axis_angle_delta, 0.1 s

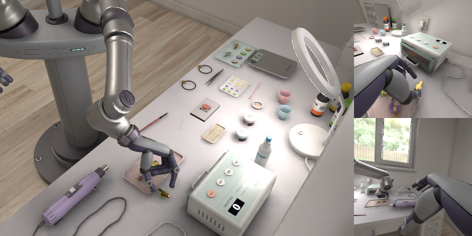R 510 -80 218, 32 66 -68, 85 12 51, 106, tips 16 -12 136, 28 115 137, 6 116 138, -18 116 134. L 769 310 28, 60 7 -80, 22 -97 8, 14, tips 17 -26 136, 25 -76 138, 5 -36 97, -11 -31 87. Camera 1302 221 835, -69 15 -71, 18 98 4

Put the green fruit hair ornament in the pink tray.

left position: 0.7 0.2 -1.0; rotation: -0.13 -0.41 -0.90 0.9; gripper: 1.2; thumb: 0.0 -0.1 0.1; index: 0.0 0.0 0.0; middle: 0.0 0.0 0.0; ring: 0.0 0.0 0.0
